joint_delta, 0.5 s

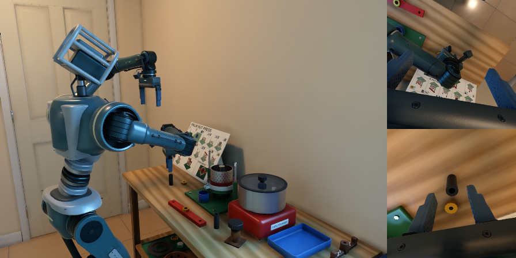R joints 67 10 -79 79 66 -92 96, 472 7 98, 0 0 -100, 48 87 0, 46. L joints 129 12 -89 90 -52 98 -99, 352 -15 462, 0 0 -100, 0 100 0, 110. Torso joints 427. Base. Camera -492 -1146 640, 69 69 -22, 70 -71 -2

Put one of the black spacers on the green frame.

R469494486457474541472500 L500500500500500500500500 B500500500
